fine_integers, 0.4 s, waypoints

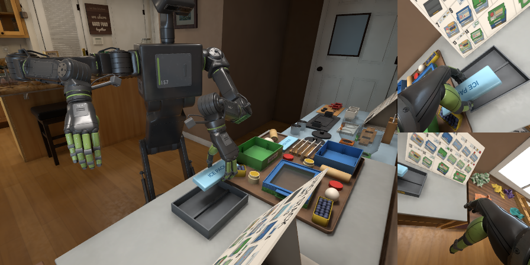R 443 -351 220, -7 1 -100, 100 0 -7, 96, tips 15 -12 123, 21 106 124, 4 106 125, -13 107 122, -28 104 102. L 515 1 105, -24 -9 -97, -90 -37 25, 50, tips 15 -14 124, 24 -79 125, 6 -79 125, -10 -42 56, -22 -42 51. Base. Camera 1046 -307 512, -84 38 -40, 41 91 0
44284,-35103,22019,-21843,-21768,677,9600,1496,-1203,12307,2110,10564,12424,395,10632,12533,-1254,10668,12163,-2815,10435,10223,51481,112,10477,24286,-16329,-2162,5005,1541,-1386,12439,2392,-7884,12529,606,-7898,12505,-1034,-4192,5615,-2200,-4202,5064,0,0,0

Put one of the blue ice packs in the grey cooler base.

44263,-35111,22011,-21849,-21770,672,9600,1492,-1200,12307,2112,10562,12425,393,10631,12533,-1256,10666,12164,-2816,10434,10224,52626,-5704,9620,24062,-16186,-2285,3544,1697,-4382,11732,2269,-6339,12250,551,-6364,12120,-1008,-4174,5645,-2149,-4161,5084,-1,1,1
